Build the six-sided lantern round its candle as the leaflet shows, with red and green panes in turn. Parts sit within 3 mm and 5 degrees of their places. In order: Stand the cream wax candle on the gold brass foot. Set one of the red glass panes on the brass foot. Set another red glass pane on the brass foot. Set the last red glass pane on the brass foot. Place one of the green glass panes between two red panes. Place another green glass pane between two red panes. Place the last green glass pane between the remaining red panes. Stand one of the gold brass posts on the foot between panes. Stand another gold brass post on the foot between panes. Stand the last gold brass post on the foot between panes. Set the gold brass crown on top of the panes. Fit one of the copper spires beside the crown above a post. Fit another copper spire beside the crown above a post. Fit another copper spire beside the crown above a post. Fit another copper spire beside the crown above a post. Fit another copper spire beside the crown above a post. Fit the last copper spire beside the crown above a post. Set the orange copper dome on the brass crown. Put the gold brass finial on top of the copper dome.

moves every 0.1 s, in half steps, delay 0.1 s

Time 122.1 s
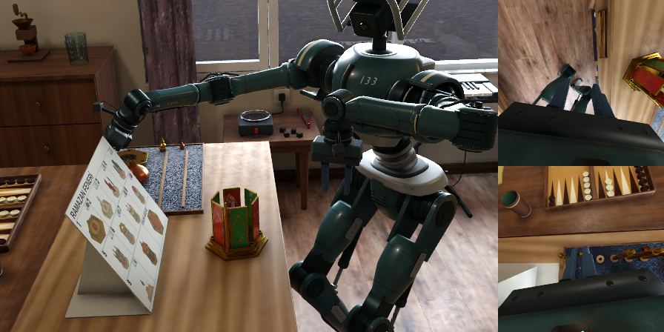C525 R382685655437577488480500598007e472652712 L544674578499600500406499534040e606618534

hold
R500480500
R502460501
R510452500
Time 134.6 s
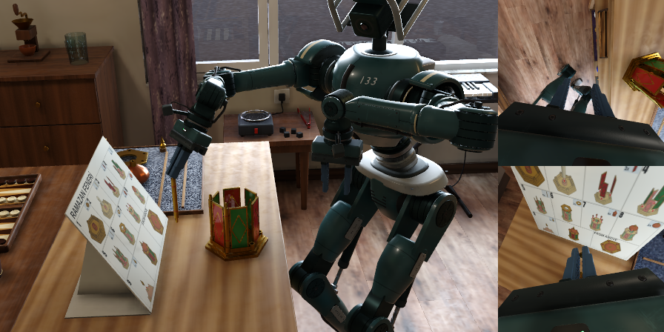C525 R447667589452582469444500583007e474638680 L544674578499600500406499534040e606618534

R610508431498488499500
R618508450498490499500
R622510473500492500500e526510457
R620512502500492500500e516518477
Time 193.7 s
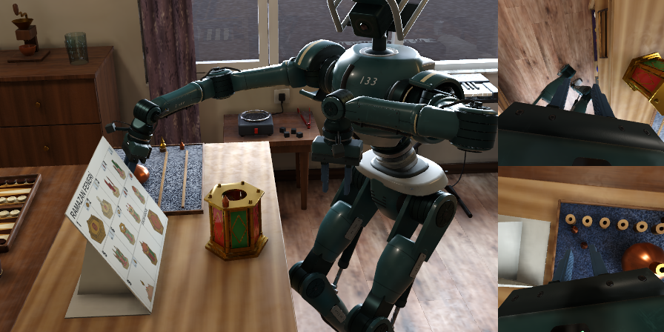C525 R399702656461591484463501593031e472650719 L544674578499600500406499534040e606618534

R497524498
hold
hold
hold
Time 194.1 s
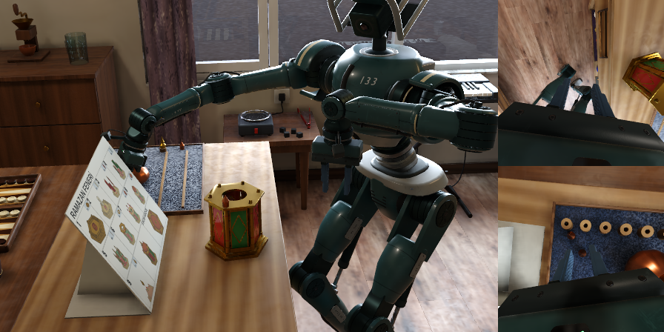C525 R396707656461591485464500593031e472652716 L544674578499600500406499534040e606618534

hold
R500516497
R500534497500500500496
R500544500
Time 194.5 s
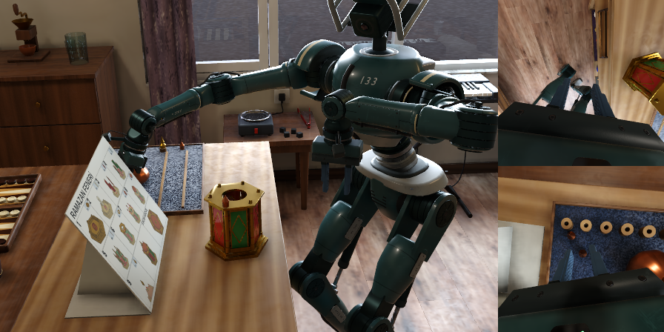C525 R396709656461591485464500593031e472652716 L544674578499600500406499534040e606618534

R500538500
R500522500
R500508500
hold
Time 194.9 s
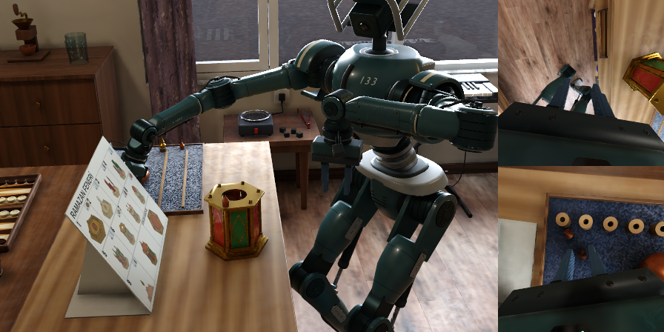C525 R396715656461591485464500593027e473655714 L544674578499600500406499534040e606618534

R500500500500500500474
hold
hold
hold
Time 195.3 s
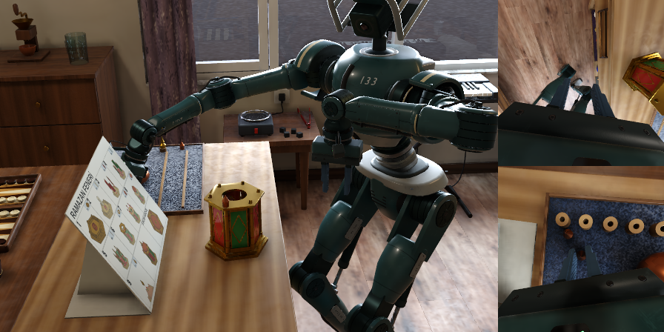C525 R396715656461591485464500593017e473655714 L544674578499600500406499534040e606618534

hold
hold
R500482500
R504464501
R520454500500498500500
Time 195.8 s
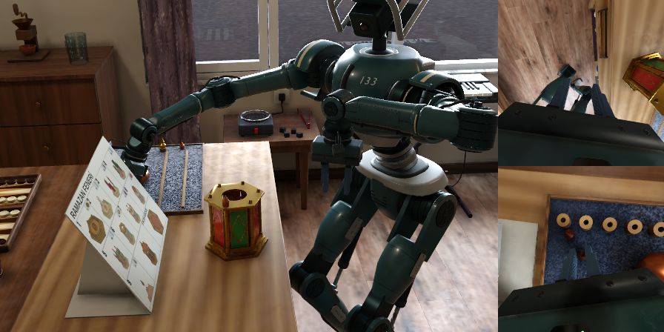C525 R396713656461591485464500593016e473654714 L544674578499600500406499534040e606618534

R540454501500494500500
R568452500500492500500
R595450498498490499500
R611450495498488499500
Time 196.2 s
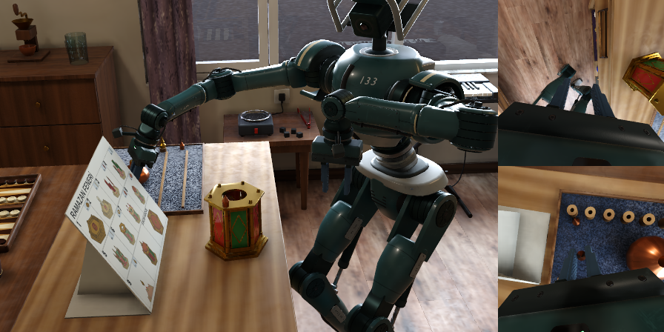C525 R408703655461590483460499592016e473651723 L544674578499600500406499534040e606618534

R614450490500486497500
R613452479501482498500
R610452469501480498500
R606454455500478497500
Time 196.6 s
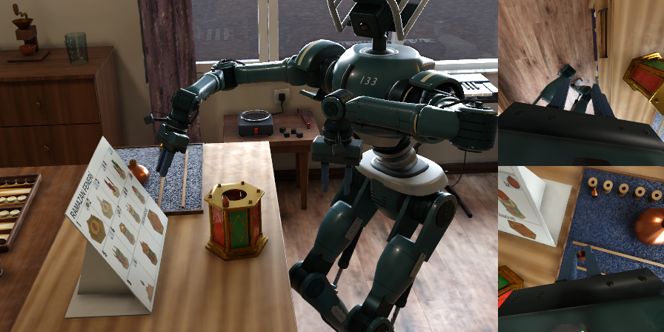C525 R435691651463590478448499585016e476646735 L544674578499600500406499534040e606618534

R600454443500478497500
R592454427501476498500
R582456414500476500500
R569458404500476500500
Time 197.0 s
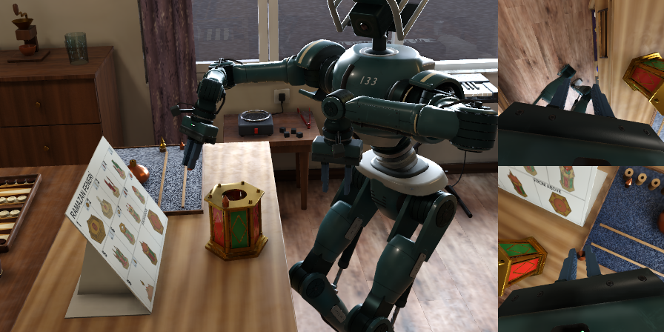C525 R452682639468591473436500576016e474645729 L544674578499600500406499534040e606618534

R555462396500478500500
R543466389500480500500
R534470387500482500500
R526476386500486500500
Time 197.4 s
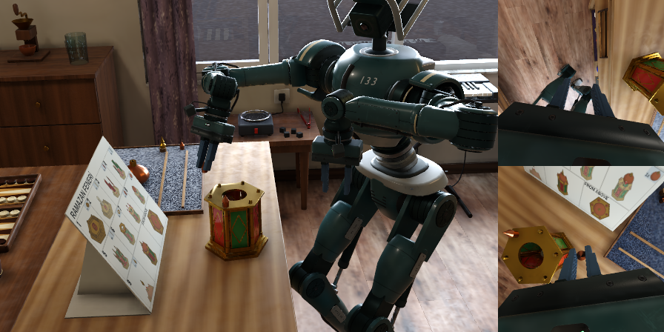C525 R463674616472591469424499565016e470642708 L544674578499600500406499534040e606618534

R519484391498488499500
R513496411497490500500
R507510439499494502500
R502522468499496502500
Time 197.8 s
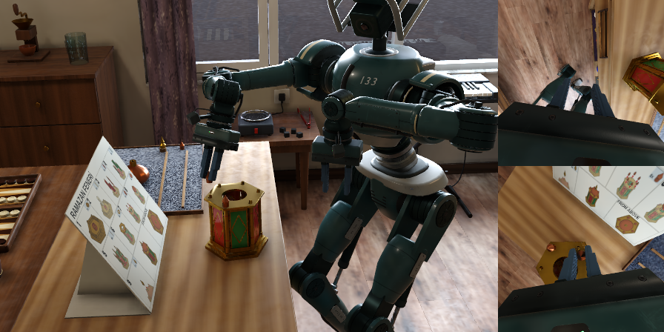C525 R467672595475591467419500559016e472640687 L544674578499600500406499534040e606618534

R500528490
R499520502
R499508502
hold
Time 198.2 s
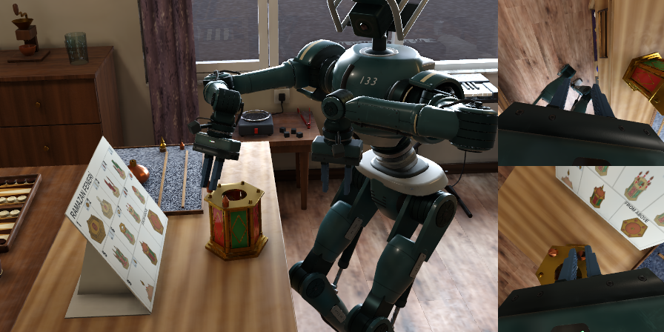C525 R467676592476591466418500558016e473642684 L544674578499600500406499534040e606618534

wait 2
R500502500
R500504500
R500508500
R500510500
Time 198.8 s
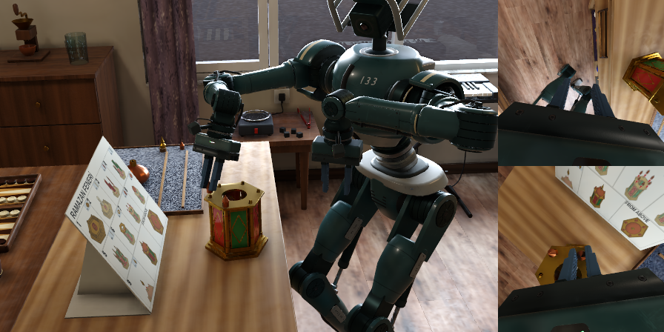C525 R467677592476591466418500558016e473642684 L544674578499600500406499534040e606618534

R500510500
R500510500
R500510500
R500510500
